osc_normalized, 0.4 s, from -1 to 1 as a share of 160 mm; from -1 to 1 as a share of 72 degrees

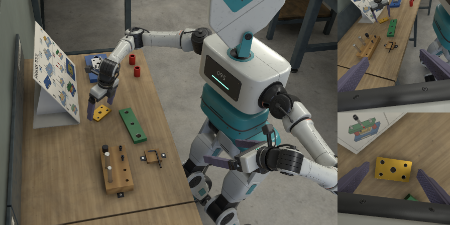R 493 -347 29, 9 -22 -97, -93 -38 0, 120. L 361 278 280, 9 -82 -57, -100 -5 -8, 128. Base. Camera 1033 856 1220, -45 -59 -68, -83 56 6

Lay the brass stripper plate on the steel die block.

[0.003, 0.004, -0.075, 0.000, 0.000, 0.000, -0.87, 0.000, 0.000, 0.000, 0.000, 0.000, 0.000, -1.00, 0.000, 0.000, 0.000]
